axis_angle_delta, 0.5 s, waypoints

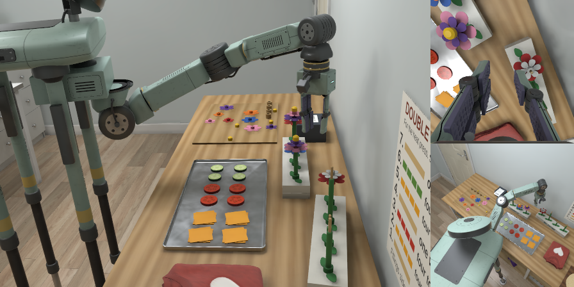R 771 -270 1049, 1 0 -100, 72 -70 1, 31. Base. Camera 417 -1302 1479, 8 91 -40, 99 -11 -7

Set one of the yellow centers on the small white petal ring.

position: -6.4 18.8 -3.7; rotation: 0.07 0.13 0.99 3.2
base: 0.0 0.0 0.0
